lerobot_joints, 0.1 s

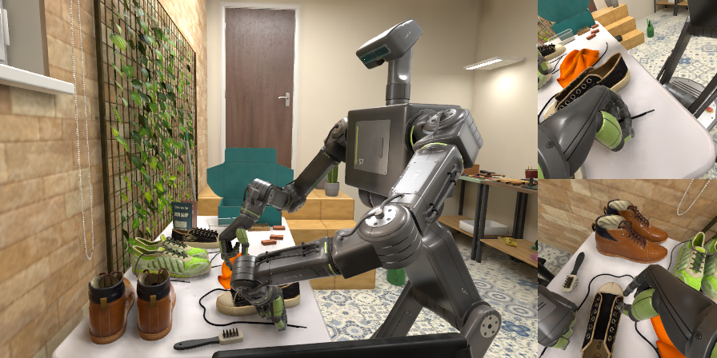R joints 30 27 -47 108 24 -78 77, 469 -55 108, -7 45 -89, 95 -24 -20, 5, tips 15 32 125, 15 61 126, 6 43 74, -10 40 66, -22 39 60. L joints 54 26 -83 65 107 -74 -75, 382 99 1, -32 10 -94, 32 95 -1, 0, tips 18 -39 107, 20 -52 109, 6 -43 71, -10 -40 63, -21 -39 57. Torso joints 452. Base. Camera 643 811 467, -29 -95 -13, -96 29 2
{"right_j1.pos": 30.1, "right_j2.pos": 26.8, "right_j3.pos": -47.4, "right_j4.pos": 108.5, "right_j5.pos": 24.5, "right_j6.pos": -77.8, "right_j7.pos": 77.2, "right_grip.pos": 5, "right_thumb_x.pos": 15.3, "right_thumb_y.pos": 32.1, "right_thumb_z.pos": 124.6, "right_index_x.pos": 15.5, "right_index_y.pos": 60.5, "right_index_z.pos": 125.7, "right_middle_x.pos": 6.5, "right_middle_y.pos": 43.4, "right_middle_z.pos": 73.9, "right_ring_x.pos": -10.2, "right_ring_y.pos": 40.1, "right_ring_z.pos": 66.1, "right_little_x.pos": -21.5, "right_little_y.pos": 39.1, "right_little_z.pos": 59.5, "left_j1.pos": 53.5, "left_j2.pos": 25.8, "left_j3.pos": -83.0, "left_j4.pos": 64.7, "left_j5.pos": 106.9, "left_j6.pos": -74.3, "left_j7.pos": -74.7, "left_grip.pos": 0, "left_thumb_x.pos": 17.7, "left_thumb_y.pos": -38.7, "left_thumb_z.pos": 107.2, "left_index_x.pos": 19.8, "left_index_y.pos": -51.6, "left_index_z.pos": 108.7, "left_middle_x.pos": 6.4, "left_middle_y.pos": -43.4, "left_middle_z.pos": 70.9, "left_ring_x.pos": -9.7, "left_ring_y.pos": -40.3, "left_ring_z.pos": 62.8, "left_little_x.pos": -20.7, "left_little_y.pos": -39.3, "left_little_z.pos": 56.9, "t1.pos": 451.7, "forward.pos": 0.0, "left.pos": 0.0, "turn_left.pos": 0.0}

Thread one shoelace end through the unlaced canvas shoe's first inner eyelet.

{"right_j1.pos": 30.1, "right_j2.pos": 26.8, "right_j3.pos": -47.4, "right_j4.pos": 108.5, "right_j5.pos": 24.5, "right_j6.pos": -77.9, "right_j7.pos": 77.2, "right_grip.pos": 5, "right_thumb_x.pos": 15.1, "right_thumb_y.pos": 32.6, "right_thumb_z.pos": 124.6, "right_index_x.pos": 15.4, "right_index_y.pos": 61.1, "right_index_z.pos": 125.8, "right_middle_x.pos": 6.5, "right_middle_y.pos": 43.4, "right_middle_z.pos": 73.7, "right_ring_x.pos": -10.3, "right_ring_y.pos": 40.1, "right_ring_z.pos": 65.9, "right_little_x.pos": -21.1, "right_little_y.pos": 39.3, "right_little_z.pos": 60.1, "left_j1.pos": 54.8, "left_j2.pos": 30.1, "left_j3.pos": -81.0, "left_j4.pos": 72.5, "left_j5.pos": 106.9, "left_j6.pos": -72.7, "left_j7.pos": -68.8, "left_grip.pos": 0, "left_thumb_x.pos": 18.2, "left_thumb_y.pos": -46.4, "left_thumb_z.pos": 103.2, "left_index_x.pos": 20.5, "left_index_y.pos": -44.6, "left_index_z.pos": 103.9, "left_middle_x.pos": 6.4, "left_middle_y.pos": -43.4, "left_middle_z.pos": 68.7, "left_ring_x.pos": -9.8, "left_ring_y.pos": -40.3, "left_ring_z.pos": 60.5, "left_little_x.pos": -20.5, "left_little_y.pos": -39.9, "left_little_z.pos": 54.7, "t1.pos": 451.8, "forward.pos": -0.2, "left.pos": -0.1, "turn_left.pos": 0.0}
